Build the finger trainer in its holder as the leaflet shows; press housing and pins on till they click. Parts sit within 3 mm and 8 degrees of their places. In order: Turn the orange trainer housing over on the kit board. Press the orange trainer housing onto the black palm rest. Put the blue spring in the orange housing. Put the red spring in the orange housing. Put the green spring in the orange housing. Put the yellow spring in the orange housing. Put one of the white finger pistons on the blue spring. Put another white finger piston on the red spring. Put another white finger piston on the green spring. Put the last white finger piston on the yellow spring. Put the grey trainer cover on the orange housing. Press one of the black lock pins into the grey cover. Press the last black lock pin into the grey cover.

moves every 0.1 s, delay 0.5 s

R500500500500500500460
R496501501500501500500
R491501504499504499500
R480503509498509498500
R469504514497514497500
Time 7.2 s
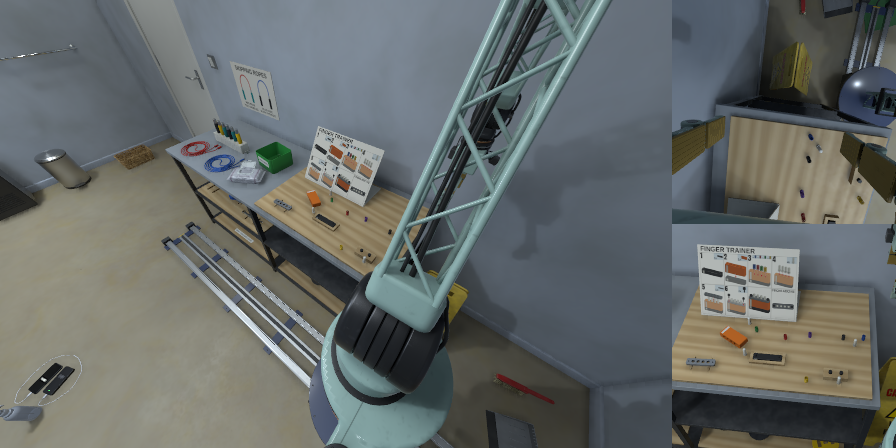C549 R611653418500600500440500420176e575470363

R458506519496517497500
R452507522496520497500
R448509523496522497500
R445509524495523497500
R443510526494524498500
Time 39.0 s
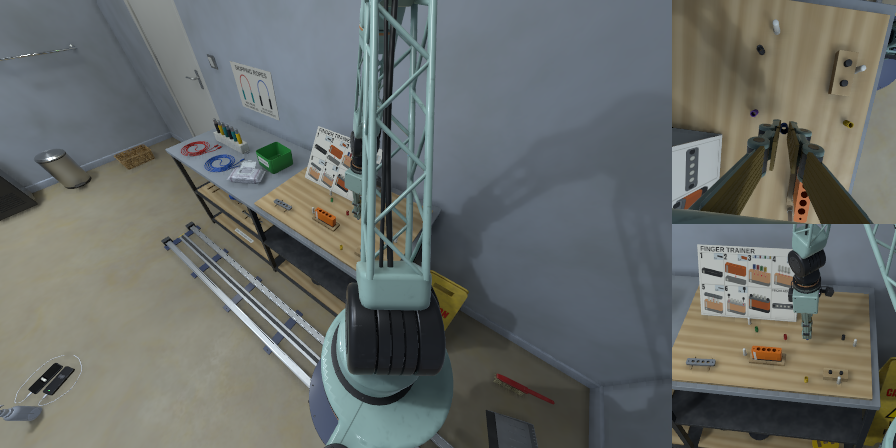C549 R521683429502600500439501420013e520485396

R462503513
R477505508
R488505504
R495503502
hold
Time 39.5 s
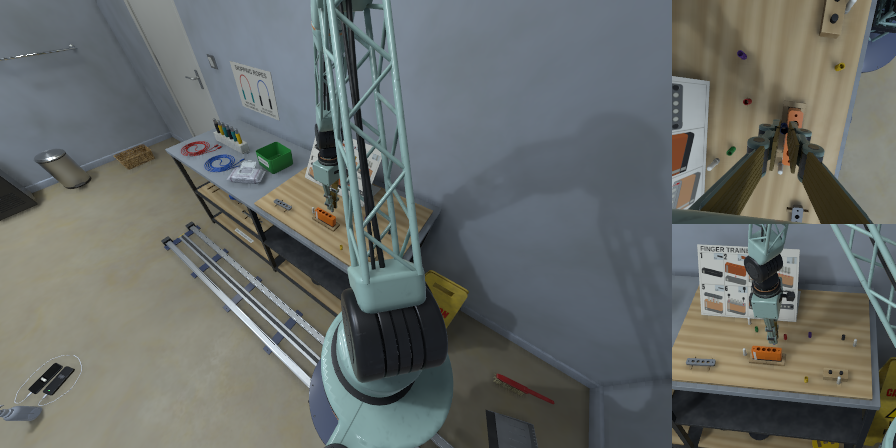C549 R491681438502600499439501421013e498487395

R500500500
hold
hold
R500501500
R500502500
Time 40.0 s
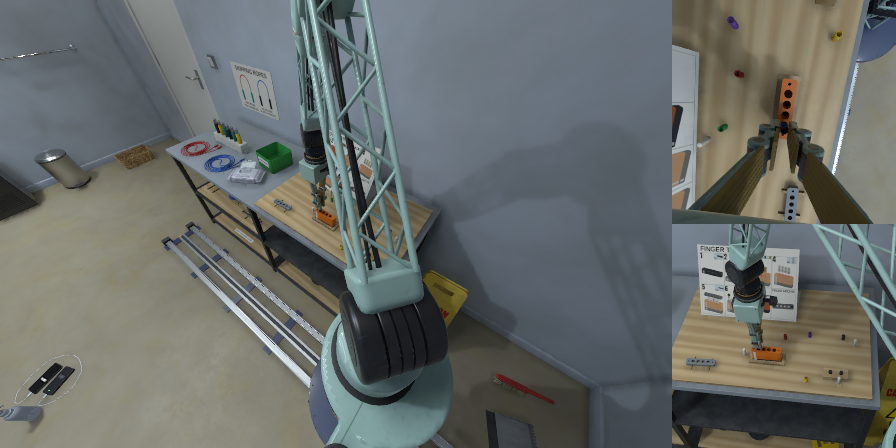C549 R480683442501600500439501420013e491490396

R500506500
R500509500
R500513500
R500514500
R500511500
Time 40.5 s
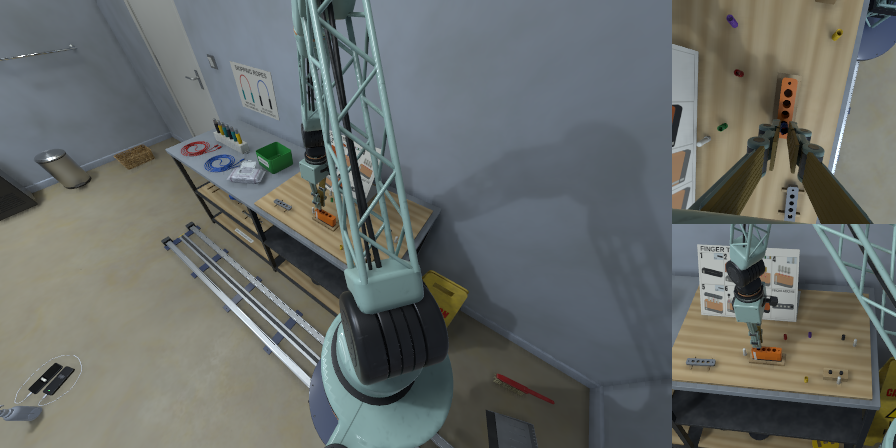C549 R480683442500600500439500420013e491490397

R500507500
R500503500
hold
R500500500500499500500
hold
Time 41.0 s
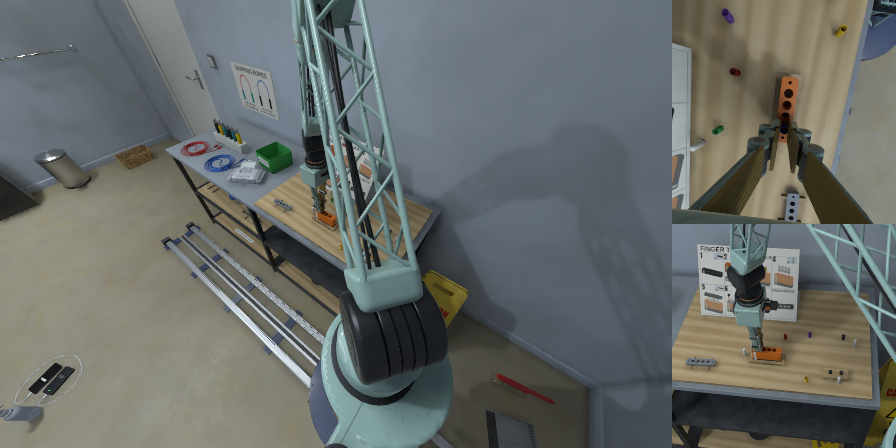C549 R480689442500600500439500420013e490494400

hold
R500500500500500500517
hold
hold
hold
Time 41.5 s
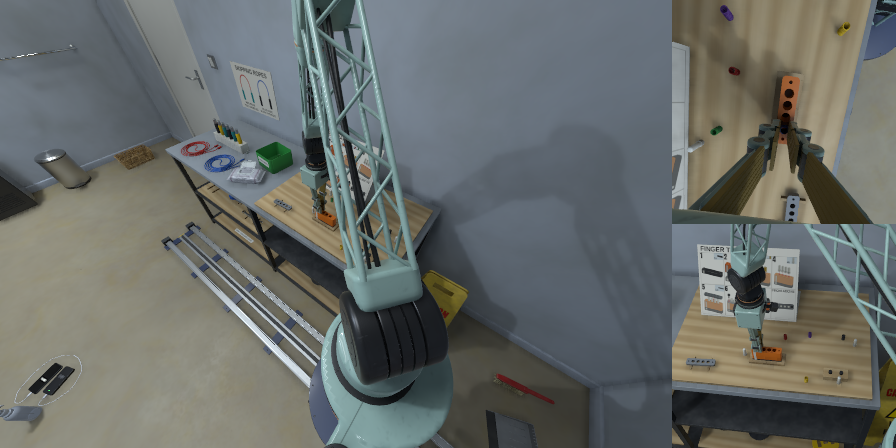C549 R480690442500600500440500420013e490495401

R500499500
R500496500
R501492500
R507488501
R514488504
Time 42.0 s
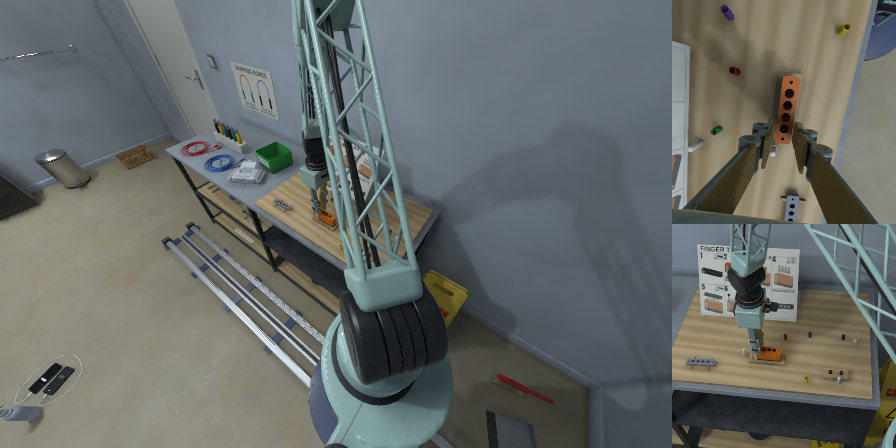C549 R480690442500600500440500420030e490495401

R526493507
R537502510
R547512512
R552518514500501500500
R548519513
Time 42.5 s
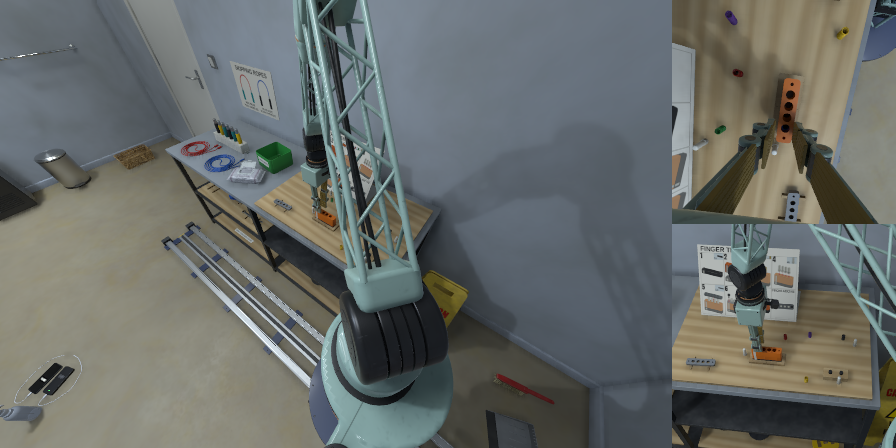C549 R482686443500600500440501420030e491493399

R541516511
R528511507
R518506504
R508502501
R502501500
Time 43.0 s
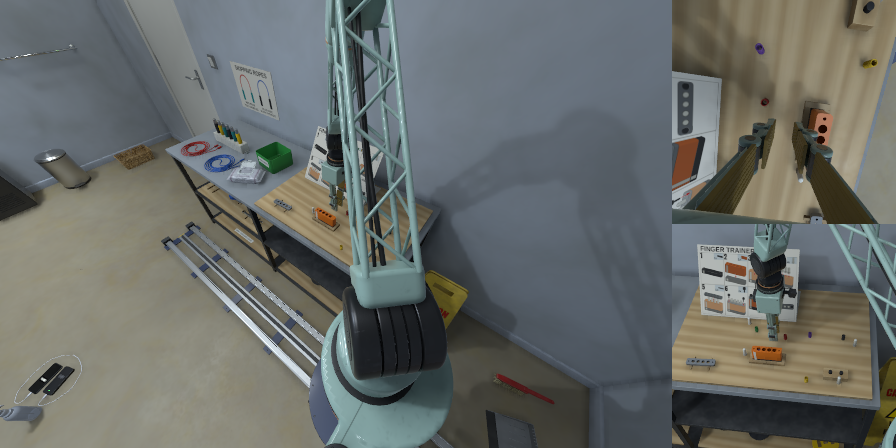C549 R503690448499600500440499420030e506495404

hold
hold
R500503500
R500507500
R500513500
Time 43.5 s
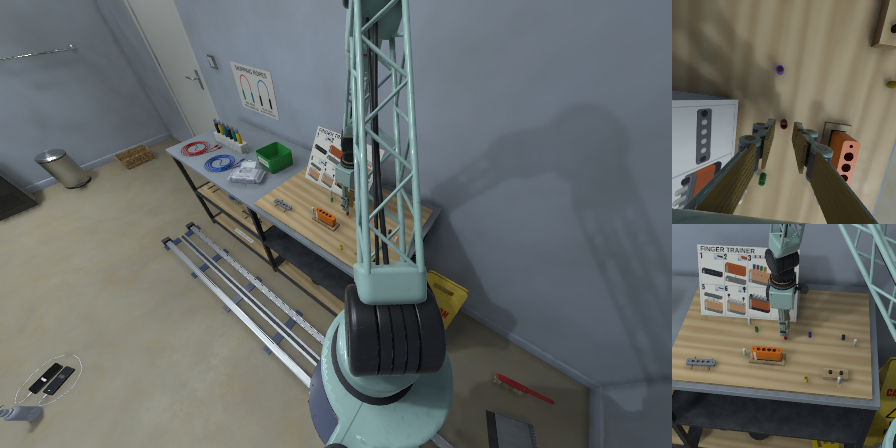C549 R514694451499600500440499420030e516500408

R499515500
R499513500
R500509500
hold
hold
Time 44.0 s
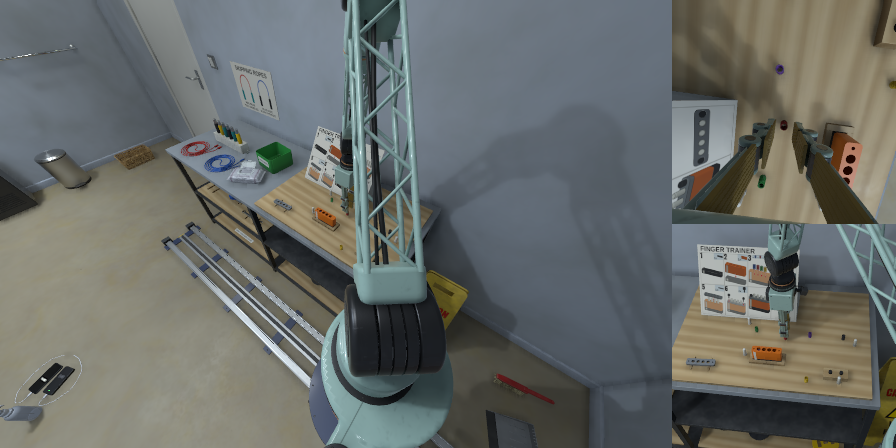C549 R514697451500600500440500420030e515501409

hold
R500500500500500500479
hold
hold
hold
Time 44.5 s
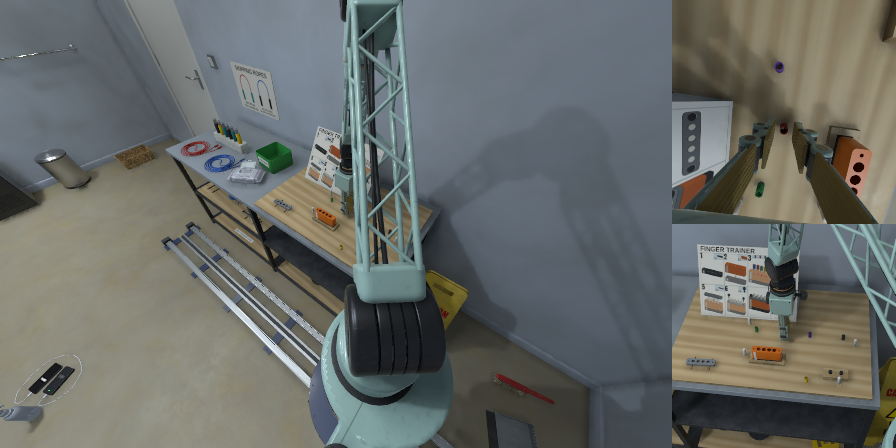C549 R513701451500600500440500420030e515505412

hold
hold
hold
R500500500500500500496
R500500500500500500504
hold
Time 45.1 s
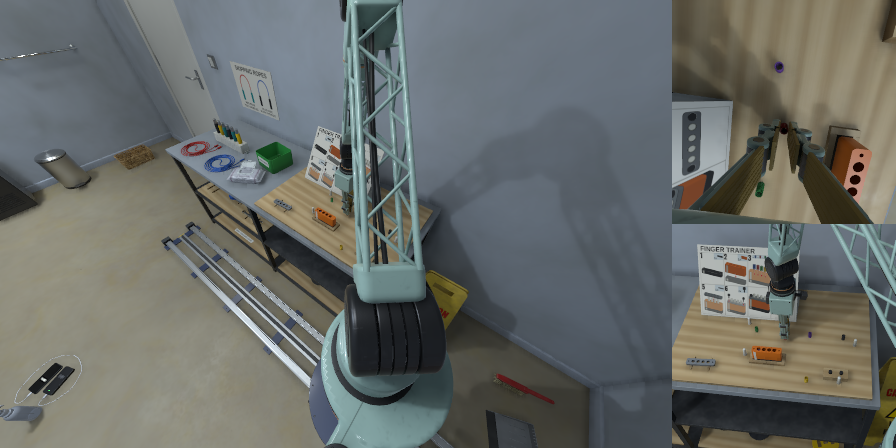C549 R513701451500600500440500420013e515505412

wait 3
R500495500
R498489500
R492480497
R484474493
R471469488
R460469484
R452473482
R451478481
R459488483
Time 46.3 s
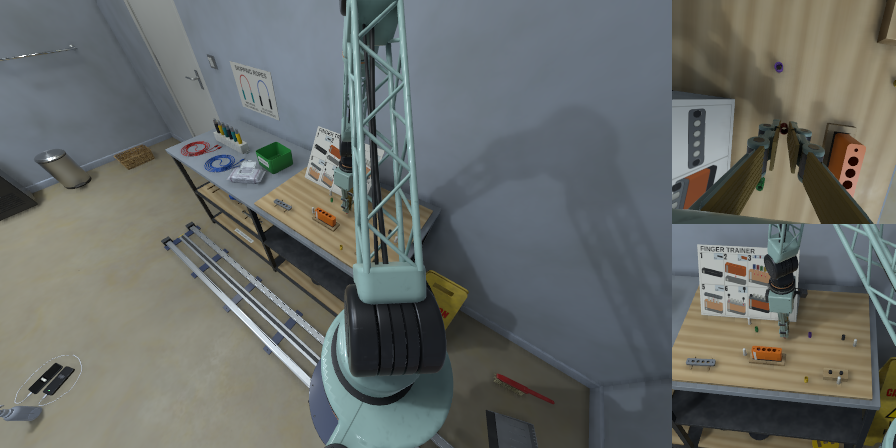C549 R512697451500600501440500420013e514502410

R470496488
R483504493
R492506497
hold
R500502500
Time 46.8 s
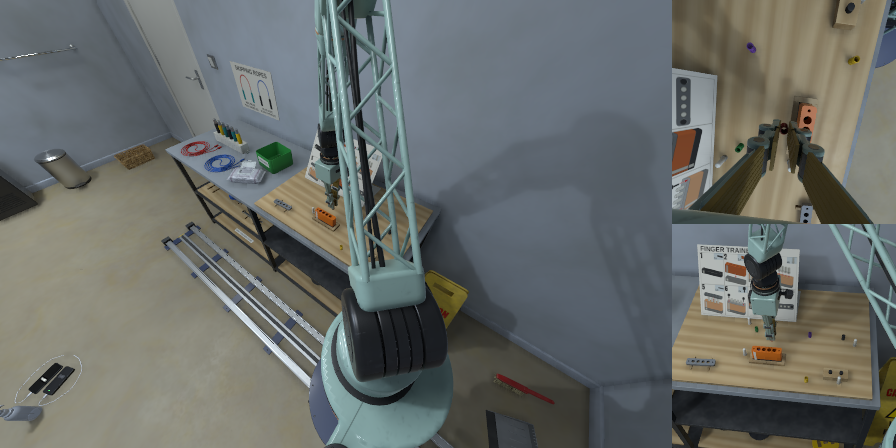C549 R492683443501600501439502420013e500489397

hold
hold
R500501500
R500502500
R500506500
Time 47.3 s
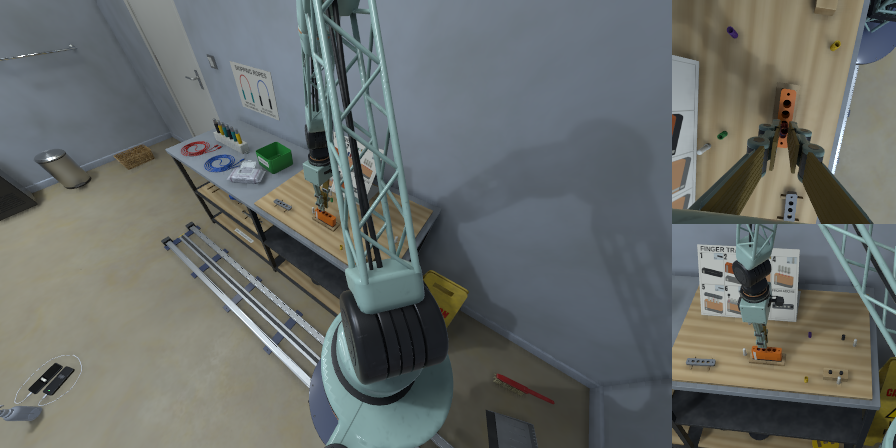C549 R484683439500600500440500420013e494489396

R500510500
R500513500
R500513500
R500511500
R500507500
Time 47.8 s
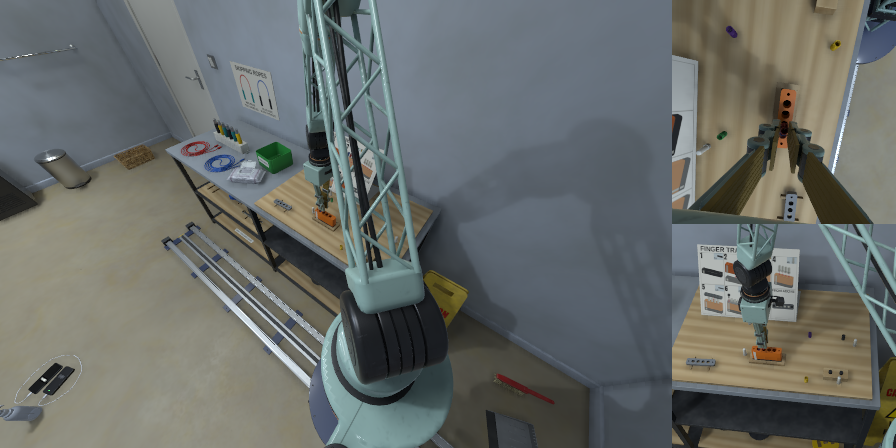C549 R484683439500600500440500420013e494489396

R500503500
hold
hold
R500500499500500500517
hold
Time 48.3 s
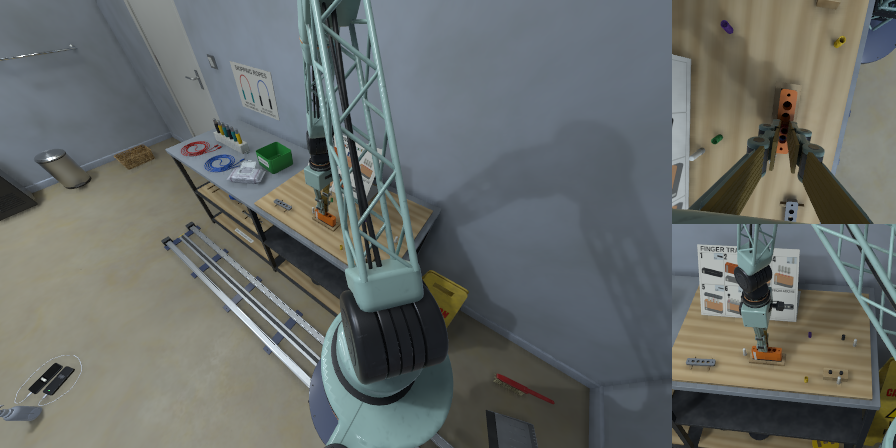C549 R484689439500600500440500420013e493494400

R500500500
hold
hold
hold
R500498500
R500493500
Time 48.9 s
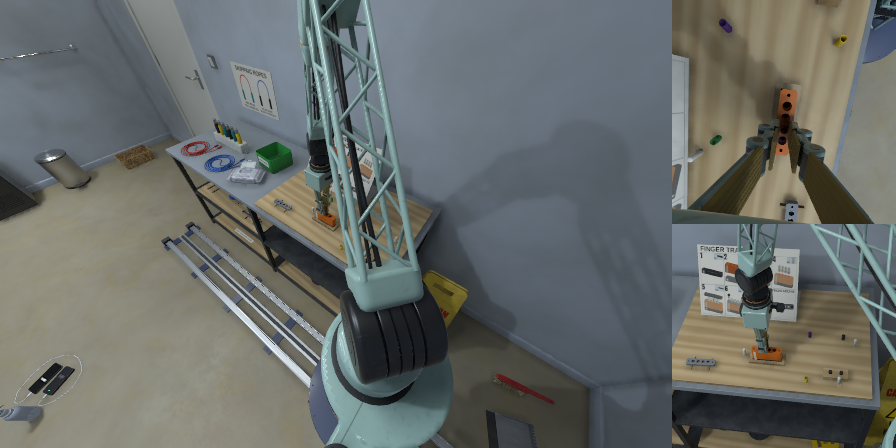C549 R484690439500600500440500420021e493494401

R501489504
R503487511
R506491523
R509498535
R511508546
R513516554
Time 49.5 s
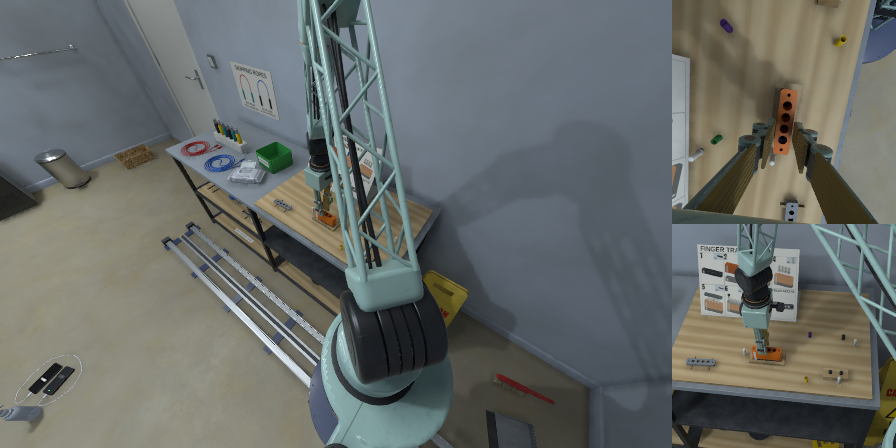C549 R484689439500600500440500420030e493493400

R513519554
R513518549
R510514538
R506509525
R504505513
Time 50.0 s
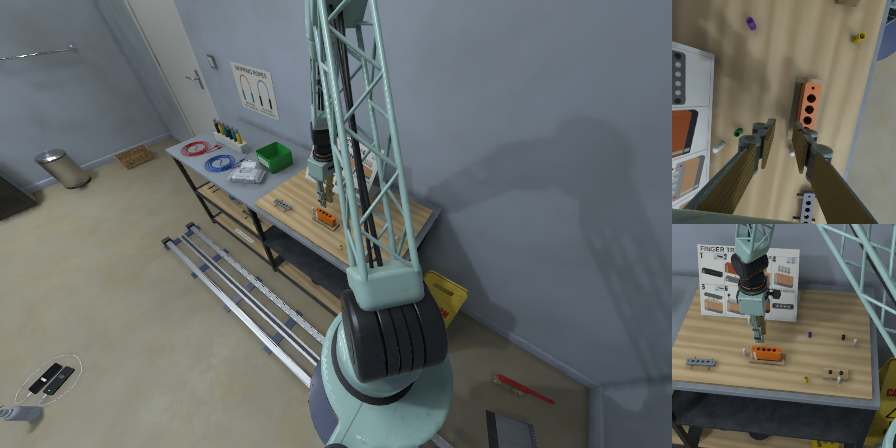C549 R487686453500600499440500420030e497495403

hold
hold
R499500500
hold
R500502500
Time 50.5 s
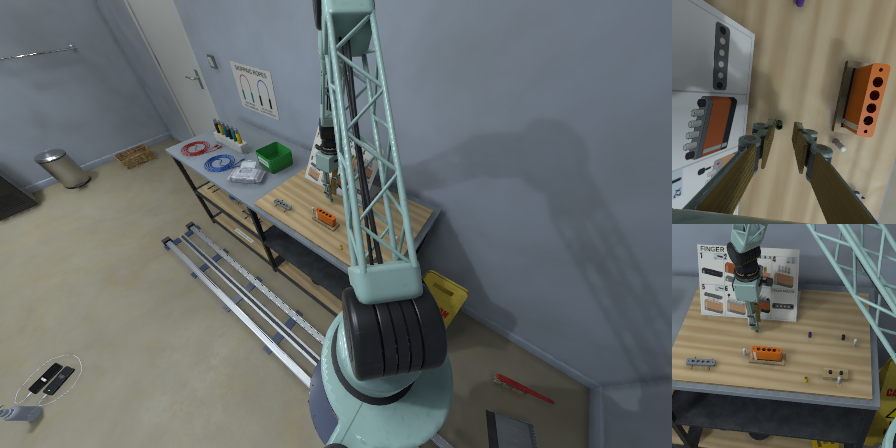C549 R492694474500600498440498420030e502509414

R500505500
R500510500
R500514500
R500514499
R500511500
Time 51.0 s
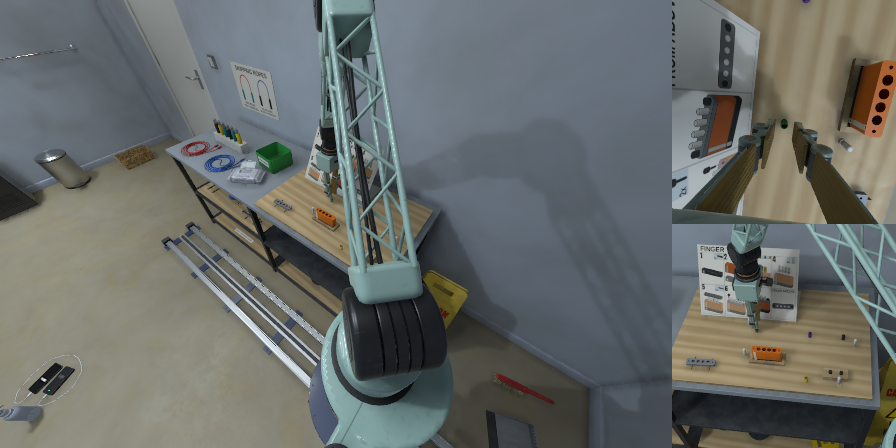C549 R493695476500600500440500420030e502510414

R500507500
hold
hold
R500499500500500500479
R500500500
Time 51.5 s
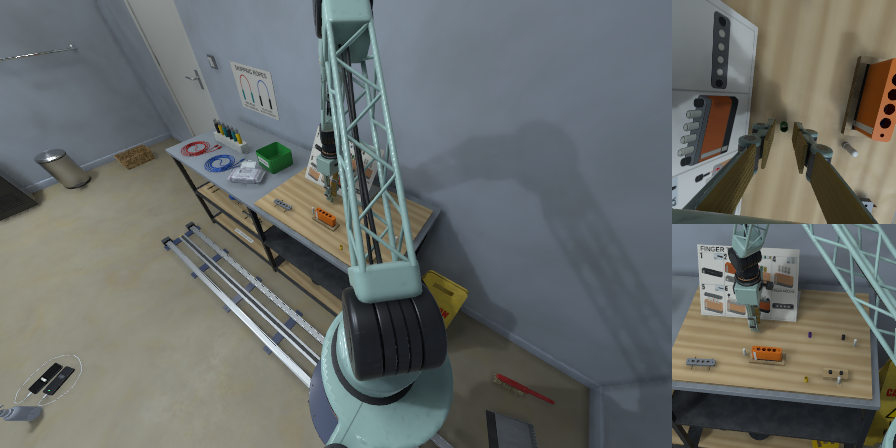C549 R493700475500600500440500420030e501513416

hold
hold
hold
hold
R500500500500500500496
